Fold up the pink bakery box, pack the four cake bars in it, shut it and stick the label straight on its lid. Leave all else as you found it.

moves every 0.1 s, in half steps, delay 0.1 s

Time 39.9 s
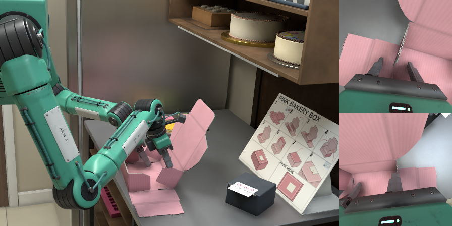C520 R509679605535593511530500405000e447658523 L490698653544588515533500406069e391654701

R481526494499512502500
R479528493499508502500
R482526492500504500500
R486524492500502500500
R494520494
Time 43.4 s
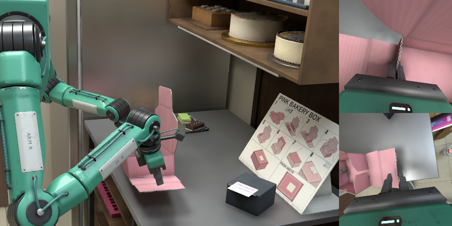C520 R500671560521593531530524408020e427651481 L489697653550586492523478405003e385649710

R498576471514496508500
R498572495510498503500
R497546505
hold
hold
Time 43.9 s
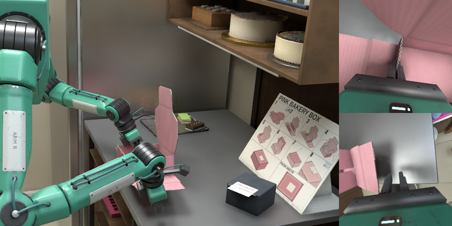C520 R501687553515589542531536412020e418649475 L490697653550586492523478405002e385649710

R497498501500500500500
hold
hold
R499500502 L497500501
hold
R499498502
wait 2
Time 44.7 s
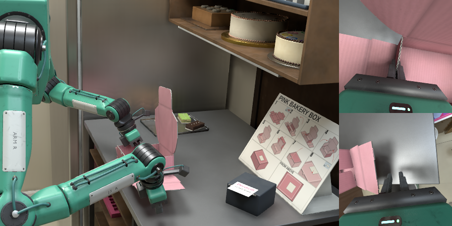C520 R501687553515589542531536412020e418649476 L489697653550586492523478405002e385649710

hold
R492510527506498501500
R486518554510498503500 L497500501500500500500
R482502565508498502500 L497502501506500501500
R482476565e509522542 L500502500512500502500
R483454568e518522546 L501502498519500504500
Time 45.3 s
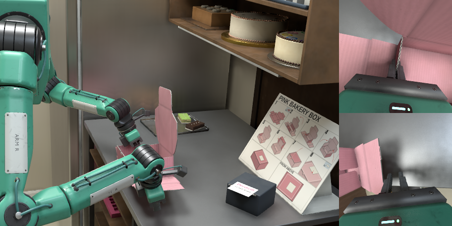C520 R499689562513588547531541414020e418652481 L489697653549587494523481405003e385649709

R483446566 L499502497520500505500
R488462542 L499504497512500502500
R496484516
R497496501
L498504499502500501500
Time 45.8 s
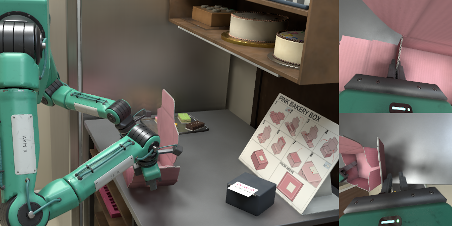C520 R496680575513587547532541415020e422656489 L490697653548588505523492403002e389651706

hold
hold
R490482534500500500505 L497506498508500502500
R484466565500500500522 L497506498513500505500
R483468575 L498506499511500504500
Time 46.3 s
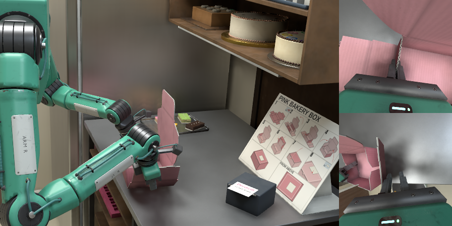C520 R495679577513587547532541415025e422657490 L490697653547588507523495403002e389651706

R483484566500500500518
R487498557
R491508545501500498510
R496520537 L498506499
R496528537502500497500
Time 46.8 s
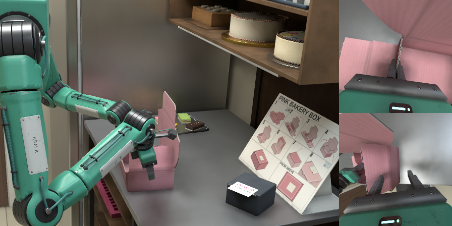C520 R492676593513587547532541414069e426660503 L490697653546588510523499403002e391651705

R499528538502500492500
R501526539501500487493
R506518531493504480500
R510516519483508477488 L497506498
R511518513480512475500
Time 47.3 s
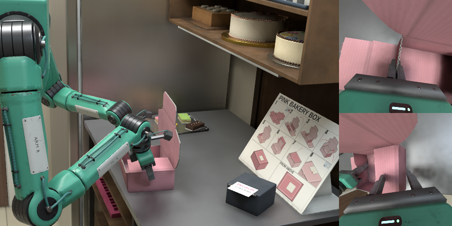C520 R492682602522586546535537414062e424662509 L490697653546588511523500403002e391652704

R515528506475514475497
R517536503474516476500
R519538499473516478500
R518534492473518478500
R519528483473518478487
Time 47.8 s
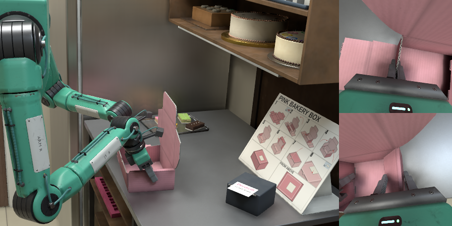C520 R496689605544587523529511405047e423664517 L490697653546588511523500403002e391652704

R514516478478516486500
R508508477483510493481
R504502481492506498500
R499500490498502499492
R500498496504498500500
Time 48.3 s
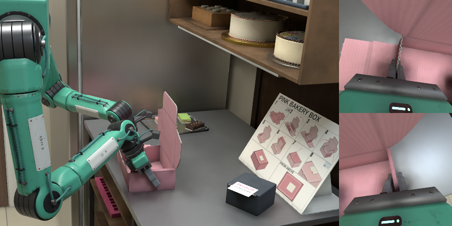C520 R499693601555583503518492402016e422665521 L490697653546588512524500403002e391652704

R501500498506496501500
R502500501506496501500
R500500504506496501500
R498498503504498500500
hold
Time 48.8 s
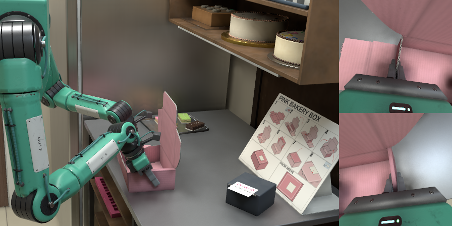C520 R499693601553584513523500403009e421664517 L490697653546588511523500403002e391652704

hold
hold
L498498499500500500500
hold
hold
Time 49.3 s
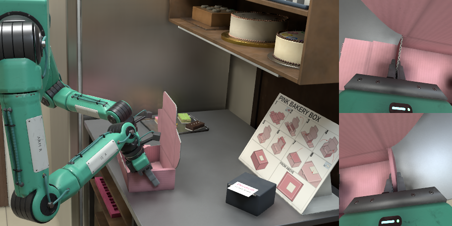C520 R499693601553584513523500403009e421664517 L490697653546588511524500403002e391652704

hold
hold
L498498499
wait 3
R498512499 L499498497500500500514
R500526500
R498532499
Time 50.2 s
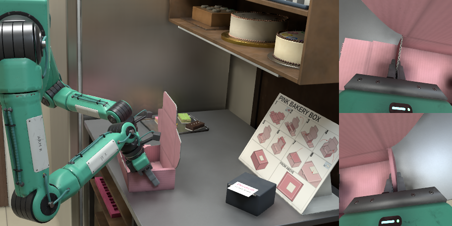C520 R499693602553584513523500403009e421664517 L490697653546588511524500403011e391652704

R498536499 L496496500
R498540499 L484476496501500503500
R499546497 L470450492499500506504
R499544497 L467432493498500508500
L472428496499500511500
